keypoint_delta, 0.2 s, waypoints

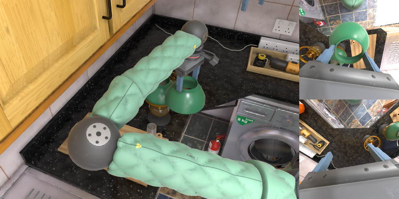R 459 475 1118, 0 100 0, -81 0 -59, 110. L 153 637 774, 0 100 0, -70 0 -72, 86. Base. Camera 1027, 1 69 73, 100 -1 0

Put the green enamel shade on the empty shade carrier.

R500500500500500500500500500 L520495552505501505496500497 B500500500
